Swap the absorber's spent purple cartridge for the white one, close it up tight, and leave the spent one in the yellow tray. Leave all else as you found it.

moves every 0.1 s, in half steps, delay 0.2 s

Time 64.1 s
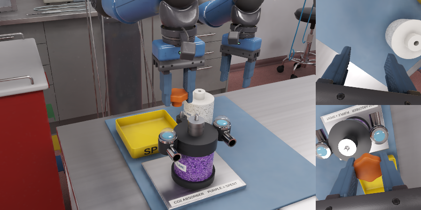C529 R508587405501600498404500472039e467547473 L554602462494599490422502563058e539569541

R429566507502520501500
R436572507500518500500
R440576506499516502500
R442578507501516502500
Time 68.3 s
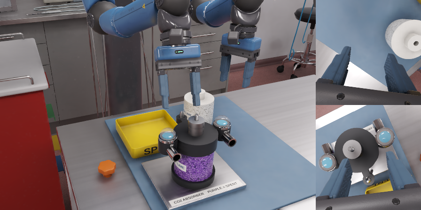C529 R515591410509588454401501484059e461564495 L554602462494599490422502563058e539569541

hold
R498498499
hold
R501508496
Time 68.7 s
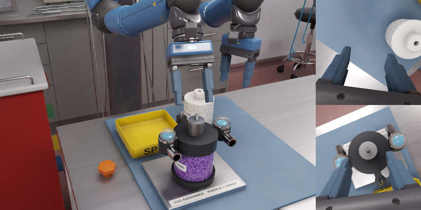C529 R520590410509586449402500481059e463564496 L554602462494599490422502563058e539569541

R502522486
R503538476498498499500
R504548470
R506546472500500500500
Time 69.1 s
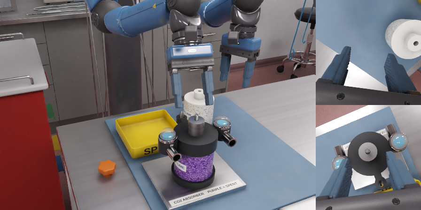C529 R520592408510586450402500481059e463563495 L554602462494599490422502563058e539569541

R503534480
R501520488
hold
hold
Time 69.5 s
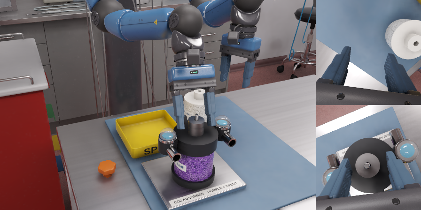C529 R521602402510586449402500481059e464562493 L554602462494599490422502563058e539569541

hold
hold
R500500500500500500465
hold
